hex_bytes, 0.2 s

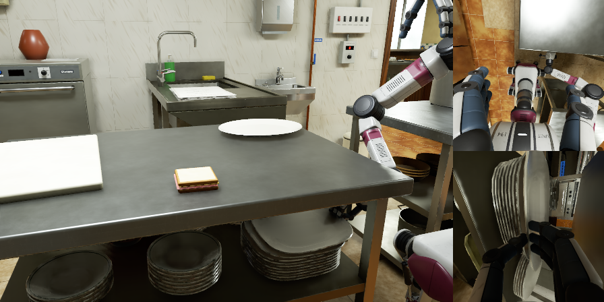R 389 573 1084, -87 42 -27, -40 -91 -13, 0, tips 0 -9 144, 23 8 146, 0 7 146, -23 9 146. L 510 -24 928, 0 100 0, -30 0 95, 126, tips 0 76 145, 23 -74 147, 0 -74 147, -23 -74 147. Camera 701, 0 30 95, 100 0 0

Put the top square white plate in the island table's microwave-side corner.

8007C06E6800800800FFF800800800800800800800800800800800800800800800800800800000800800800800800800800800800800800800
